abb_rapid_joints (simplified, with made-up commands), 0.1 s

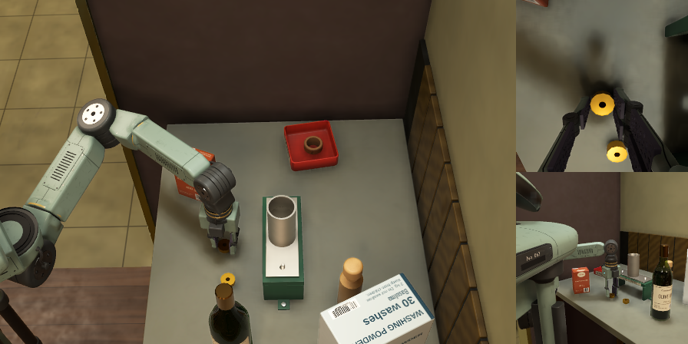R joints -36 102 78 110 74 97 -124, 645 -161 29, 0 0 -100, 74 -67 0, 33. Torso joints 603. Base. Camera 300 -946 1442, 30 52 -80, 84 -55 -4
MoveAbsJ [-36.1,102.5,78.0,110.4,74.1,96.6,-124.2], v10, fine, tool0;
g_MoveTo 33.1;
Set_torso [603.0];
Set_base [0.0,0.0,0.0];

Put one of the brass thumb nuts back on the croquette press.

MoveAbsJ [-36.1,102.5,78.0,110.4,74.1,96.6,-123.8], v10, fine, tool0;
g_MoveTo 0.3;
Set_base [0.1,0.2,0.0];
